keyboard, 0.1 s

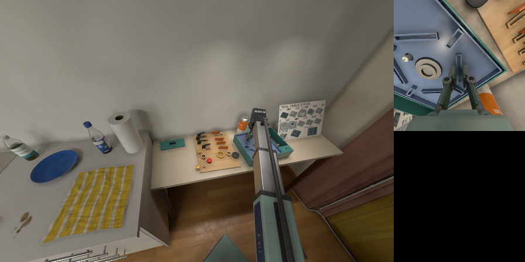R 371 711 639, 0 100 0, -87 0 49, 11. Base. Camera 789, 0 70 71, 100 0 0

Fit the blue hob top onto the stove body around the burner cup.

> f1 z11
